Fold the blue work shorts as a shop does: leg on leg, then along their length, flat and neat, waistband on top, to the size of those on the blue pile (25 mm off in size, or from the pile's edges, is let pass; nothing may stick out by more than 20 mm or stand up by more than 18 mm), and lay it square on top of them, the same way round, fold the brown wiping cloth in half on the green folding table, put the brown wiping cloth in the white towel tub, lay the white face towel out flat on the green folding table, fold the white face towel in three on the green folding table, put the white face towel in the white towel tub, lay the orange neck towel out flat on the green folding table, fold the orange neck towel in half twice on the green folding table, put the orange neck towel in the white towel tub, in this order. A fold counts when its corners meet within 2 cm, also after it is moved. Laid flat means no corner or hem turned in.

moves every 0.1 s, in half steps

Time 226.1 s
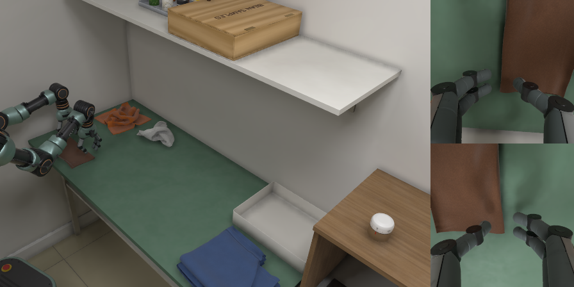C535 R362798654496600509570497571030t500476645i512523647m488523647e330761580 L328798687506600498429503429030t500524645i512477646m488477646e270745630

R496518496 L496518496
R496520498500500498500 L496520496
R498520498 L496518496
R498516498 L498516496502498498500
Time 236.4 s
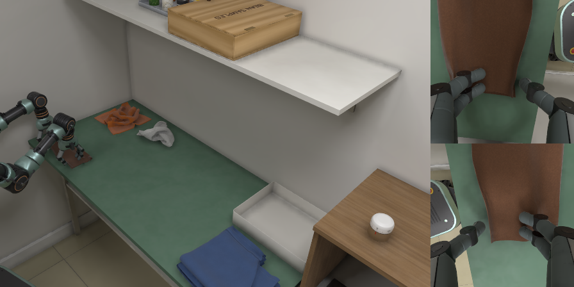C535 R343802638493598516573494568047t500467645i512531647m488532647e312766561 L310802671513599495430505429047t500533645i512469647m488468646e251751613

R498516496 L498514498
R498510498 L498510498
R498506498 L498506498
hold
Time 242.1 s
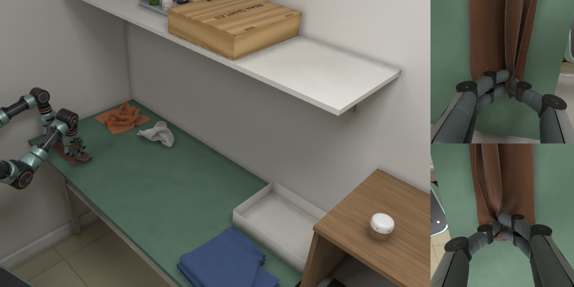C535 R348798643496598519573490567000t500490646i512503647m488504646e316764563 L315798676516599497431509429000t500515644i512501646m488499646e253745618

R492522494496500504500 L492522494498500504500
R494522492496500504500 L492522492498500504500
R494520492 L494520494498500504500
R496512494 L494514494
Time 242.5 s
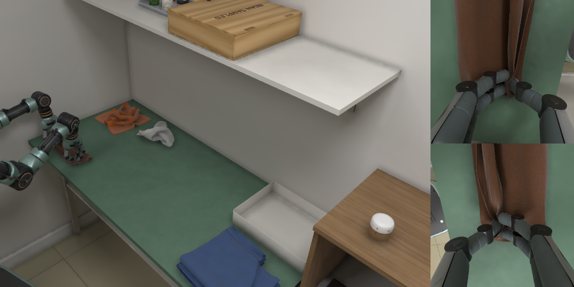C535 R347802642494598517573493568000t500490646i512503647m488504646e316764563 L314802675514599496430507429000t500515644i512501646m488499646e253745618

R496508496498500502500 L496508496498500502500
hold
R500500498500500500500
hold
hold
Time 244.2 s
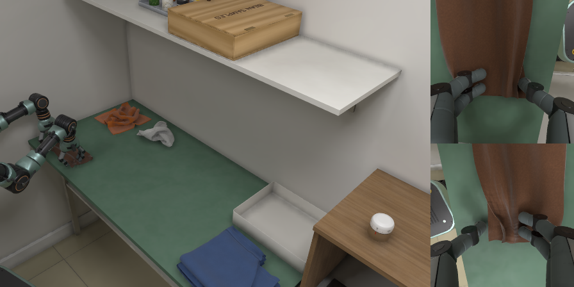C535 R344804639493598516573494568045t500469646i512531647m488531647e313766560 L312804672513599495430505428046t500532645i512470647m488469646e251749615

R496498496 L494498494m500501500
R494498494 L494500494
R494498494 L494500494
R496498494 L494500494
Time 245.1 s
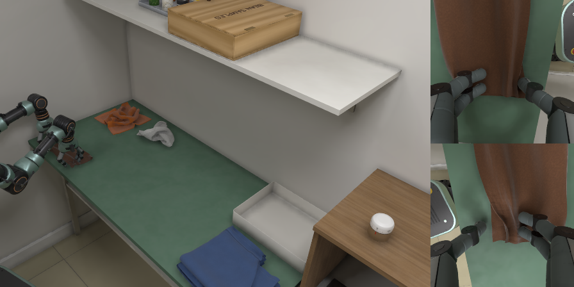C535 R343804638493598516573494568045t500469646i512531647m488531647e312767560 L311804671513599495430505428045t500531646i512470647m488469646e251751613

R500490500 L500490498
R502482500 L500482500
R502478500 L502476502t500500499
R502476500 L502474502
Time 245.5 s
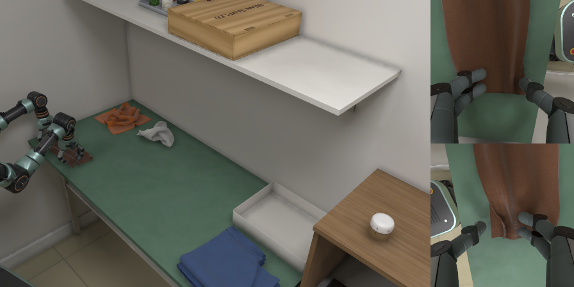C535 R344800638493598516573494568045t500469646i512531647m488531647e312766561 L311800671513599495430505428046t500532646i512470647m488469646e251750614

R500476500 L500476500t500499500
R500480500 L500480500
R500486500 L500486500
hold
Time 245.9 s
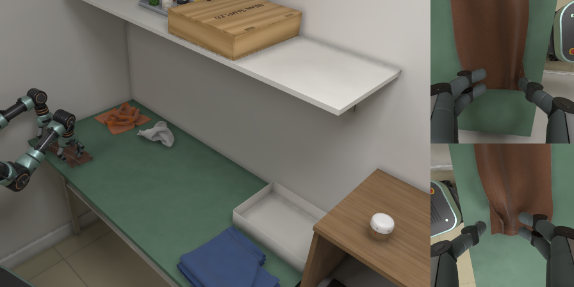C535 R344797638493598516573494568045t500469646i512531647m488531647e313765562 L311797671513599495430505428045t500532646i512470647m488469646e252749614

hold
hold
R504498502498500500500t500509500i500492500m500491500 Lt500491500i500508500m500508500
R510498504t500512500i500488500m500488500 L500498502t500487500i500512500m500512500
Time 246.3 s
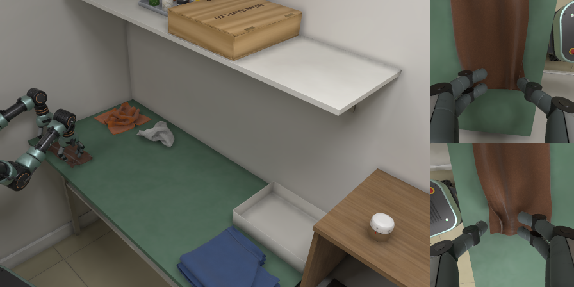C535 R345797639493599515573495568037t500473646i512527647m488527647e313765562 L311797671513599495430505428038t500527646i512473647m488473647e252749614

R518498508494500502500t500513500i500488500m500488500 L502498504500500502500t500487500i500512500m500512500
R522500510492498504500t500512500i500488500m500487500 L502498506t500488500i500512500m500512500
R524498512492498504500t500503499i500498499m500497499 L500498504500498502500t500494500i500505500m500507500
R522498510490498504500t500508497i500494498m500493498 L498500502500498504500t500495500i500505500m500505500
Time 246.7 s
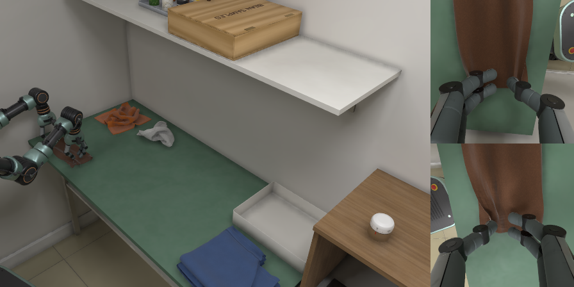C535 R349797641491599510573500568014t500484646i512516647m488515647e320761566 L312797673512599494431504428014t500515646i512484647m488484647e252747616

R518498508490498504500t500501500i500498500m500499500 L500498502500498504500t500497499i500502500m500501500
R510500504492498504500t500506498i500495499m500495499 L500500500t500493497i500506498m500505498
R506504500494500502500t500510496i500492497m500492497 L496504498498500504500t500497499i500502499m500502499
R500508498t500499500i500501500m500501500 L494510496t500493497i500505498m500506498
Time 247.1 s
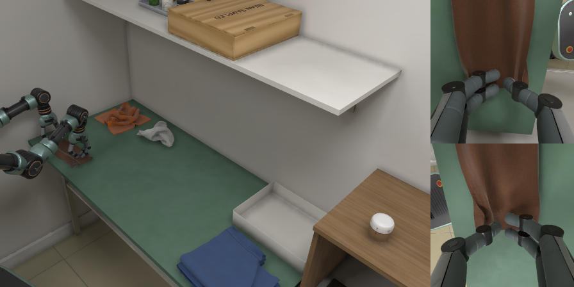C535 R352798642488599503572507569000t500492642i512510644m488509644e324756570 L312798673508599494431501428004t500509644i512489646m488488646e253745617

R496514496498500500500t500502500i500498500m500498500 L494512496498500502500t500489495i500508497m500508497
R494518494t500495503i500502502m500502502 L492518492496500502500t500504501i500500501m500500501
R494514496t500500501m500499500 L494514494498500502500t500507503
R494508496t500507497i500495498m500494498 L496510494
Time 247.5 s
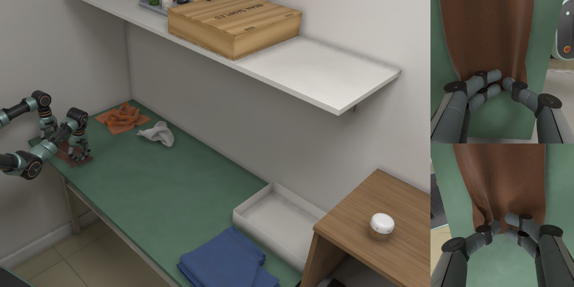C535 R351802642488599502572507569005t500489644i512512646m488511646e324756569 L311802672507599492431499427001t500509644i512491646m488491646e253745618

R496504494t500501500i500499500m500499500 L496504494498500502500
R496500494t500497502i500500501m500502501 L494500494
R492498492t500494503m500504502 L492496494498500504500
R488500490 L490498490496500504500
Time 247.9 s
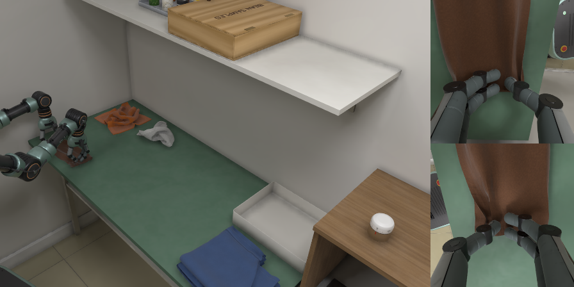C535 R350802640488599503572507569005t500489645i512511646m488511646e323758568 L310802671504599490431496428006t500512645i512489646m488489646e253744618

R488500488 L490498490496500506500
R488498486 L488500488496500506500
R486500486 L490498488496500506500
R486500488 L490500488496500506500
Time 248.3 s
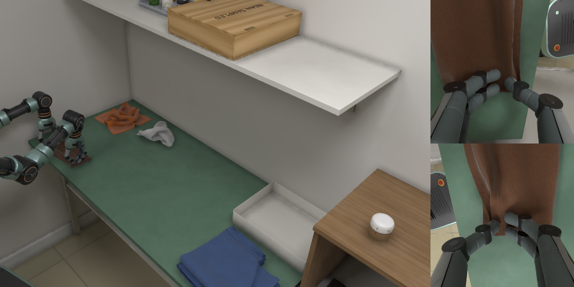C535 R348803638488599503572507569006t500488646i512511647m488511647e320760566 L308803669500599487432490428006t500512645i512489646m488489646e253744618

R486498486 L488500488496500504500
R486498486 L488500488498500502500
R486500486 L488500490
R486502486 L490500490
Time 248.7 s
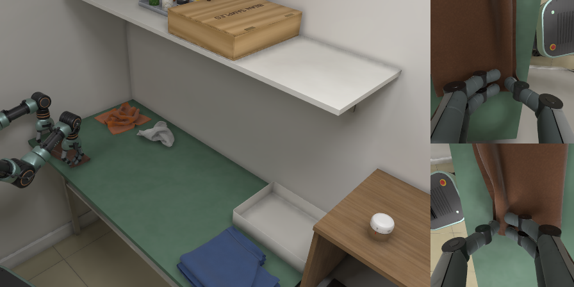C535 R345803635488599503572507569006t500488646i512511647m488511647e317763564 L306803668498599486432488428006t500512645i512489646m488489646e253746617

R490502492 L492502492
R494504496 L496504494
R498506496 L498506496
R498506496 L498506498
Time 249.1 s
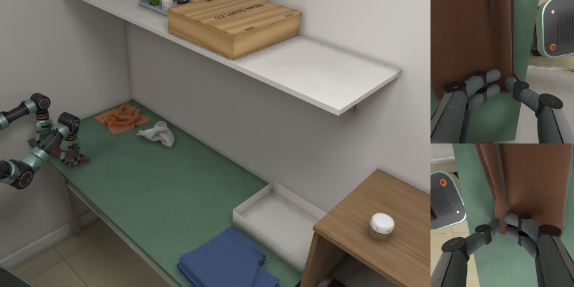C535 R344804635488599503572507569007t500488646i512511647m488512646e316764563 L305804667499599486432489428006t500512645i512489646m488490646e252747616

R498506498 L496506496m500499501
R498506498 L496506496498500502500
Lm500498501
Lt500501500
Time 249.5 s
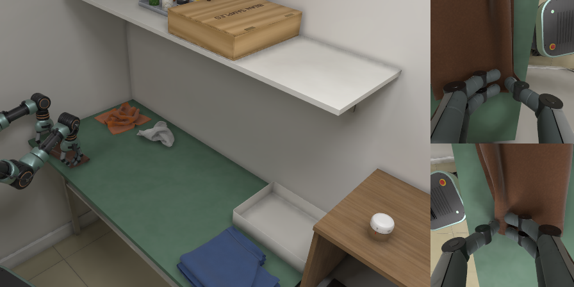C535 R344804635488599503572506569007t500488646i512511647m488511646e316764563 L305804667498599486432488428006t500513646i512489646m488490646e252747616

Lt500501501m500498502
hold
Rm500500501 Lm500497502
Lm500497502
Rt500495500i500504500m500505501 Lt500505500i500496500m500493502
R498500496500500500500t500485499i500513500m500515501 L496502496500500500500t500515499i500487500m500482502
R498494498t500486500i500513500m500519501 L498496496502498498500t500518499i500486500m500478502
R500486500500498498500t500491500i500510500m500519501 L500486500t500512499m500476501
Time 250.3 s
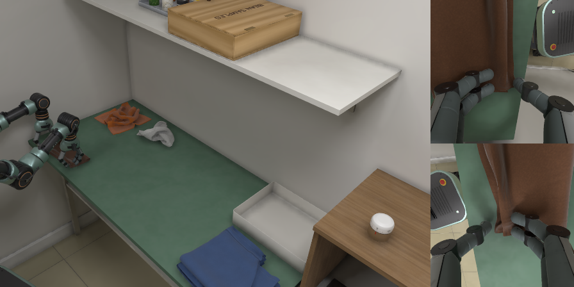C535 R344803634489599503572506569031t500475645i512522647m488524647e316764563 L305803666499599487432490427032t500527645i512478646m488478647e252748615

R504478502500498496500m500514500 L502480502504498498500t500503500m500481501
R504478504500498496500m500503500 L504478504506498496500t500498500m500492500
R504478506502498496500m500496500 L506480502506500496500m500505499
R506482508502498496500m500494500 L508480506506500496500m500509499
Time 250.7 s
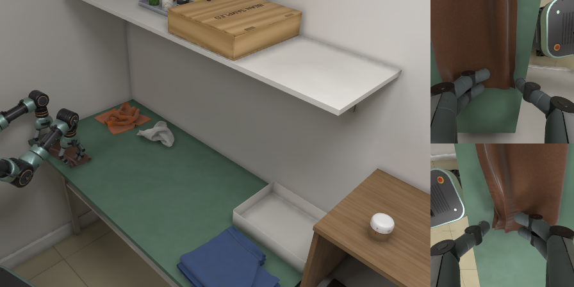C535 R345799636491600503571504570037t500474646i512525647m488530647e316763565 L306800668501599490433493427040t500527645i512475646m488466647e253749614

R510484510500496496500m500495500 L512484510506498496500
R512486514500496496500 L518486514506498498500m500505500
R514488518500498496500 L520488518506498498500
R514492518502498496500 L520490518506498496500
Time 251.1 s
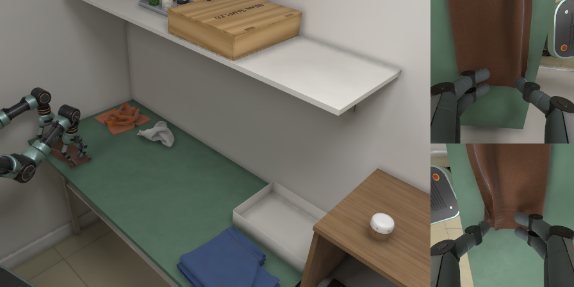C535 R348797640494600503569502572034t500474646i512525647m488525647e318760568 L311797672503600495434498425035t500526645i512475646m488474646e254745616

R510494516502498496500 L518492516506498496500
R508494514 L514494512
R506496510500500498500 L510498508504500498500
R502498504
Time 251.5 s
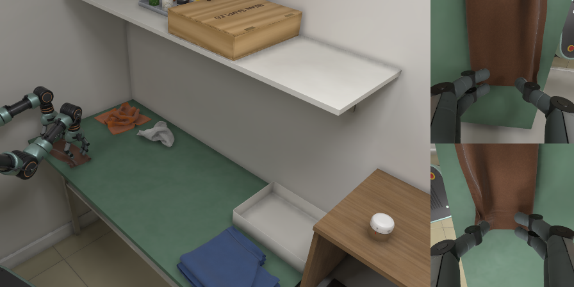C535 R350796642496600503569500572034t500474646i512525647m488525647e319757570 L314796675505600498434502425035t500526645i512475646m488475646e255741618

hold
hold
hold
R496498500502498500500t500504500i500496500m500496500 L496498498t500497500i500504500m500504500
R494498502t500504499i500497499m500497499 L494498500500498500500t500498500i500502500m500502500
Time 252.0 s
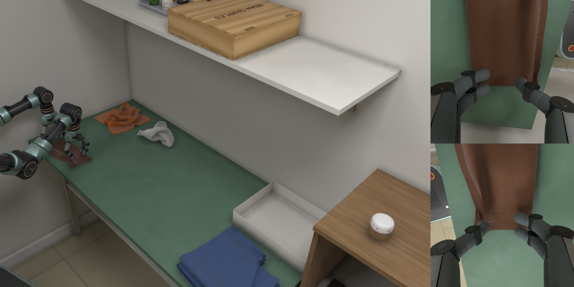C535 R350796643496600504569500573034t500474646i512525647m488525647e319757570 L314796674505600498434502425035t500526645i512475646m488475646e255742618

R490498504504500502500t500503500i500497500m500497500 L490498502t500493499i500506499m500506499
R486498508504500504500t500505499i500497499m500496499 L486498502498496500500t500499500i500501500m500501500
R484498508504500504500t500510497i500493498m500492498 L486496502t500493499i500505499m500506499
R484496508504500502500t500502500i500498500m500498500 L488496502500496500500t500501501i500499501m500499501
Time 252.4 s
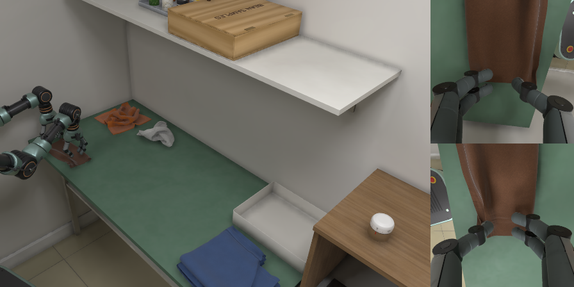C535 R347796644494600506568500573022t500481644i512520646m488519646e318757570 L312796675505600497436501423025t500521645i512479646m488479646e254742618

R488498506504500502500t500497501i500502501m500502501 L490498500t500495499i500504499m500504499
R492498502 L492498500t500503501i500499501m500498501
R496498500502500502500i500502501
Lt500503501
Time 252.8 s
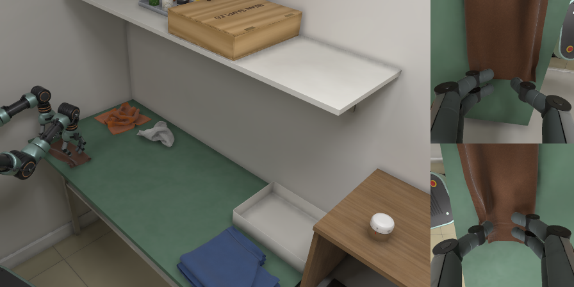C535 R345796646492599508568499573025t500478645i512521646m488521647e317757570 L310796676505600497437501423024t500521645i512480647m488480647e254743618

R498498498 Li500499500m500499500
hold
B501500500
B508498497
L498498498 B521495491
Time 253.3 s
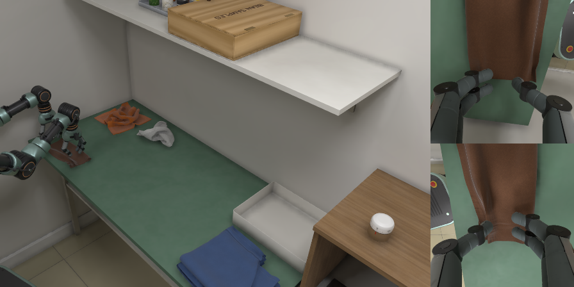C535 R346796646492599509569499573026t500478645i512521647m488521647e318757571 L311796676505600498436501423026t500522646i512479647m488479647e255743619

B531493487
B532493487
B522495491
hold
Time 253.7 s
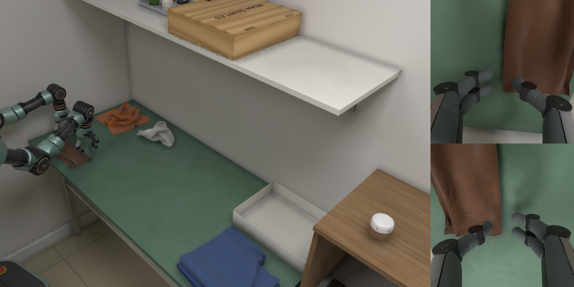C535 R361797653492599508571500570026t500478645i512521647m488521647e329757578 L326797685504600497434500425026t500522646i512479647m488479647e267743628

hold
hold
hold
hold
